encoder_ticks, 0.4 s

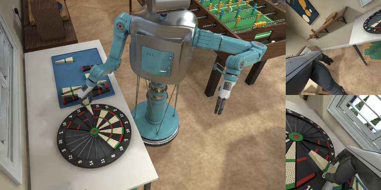R joints 11 12 2 120 -11 -95 36, 453 -342 83, -1 0 -100, 78 -63 -1, 17, tips 16 24 124, 16 68 126, 6 45 62. L joints -52 70 72 140 72 -73 33, 353 399 271, 0 0 -100, -100 0 0, 96, tips 15 12 123, 21 -106 124, 4 -106 125. Torso joints 303. Base. Camera 1184 243 1149, -64 -20 -74, -32 95 3
2177,2186,2066,3409,1928,970,2459,17,16,24,124,16,68,126,6,45,62,1452,2849,2867,3642,2869,1219,2421,96,15,12,123,21,-106,124,4,-106,125,303,0,0,2048

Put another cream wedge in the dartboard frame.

2309,2190,1897,3233,1854,930,2694,2,16,32,122,17,60,124,6,45,63,1452,2848,2867,3643,2869,1219,2421,96,15,12,123,21,-106,124,4,-106,125,304,0,0,2048
